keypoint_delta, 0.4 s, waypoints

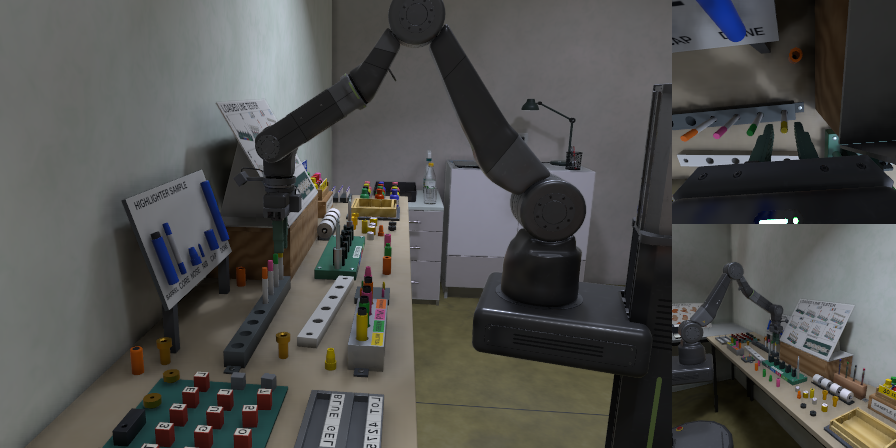R -120 330 1186, 0 100 0, 12 0 99, 28. Base. Camera 437, 0 23 97, 100 0 0

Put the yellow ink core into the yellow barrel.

R500502500502500520497500480 B500500500
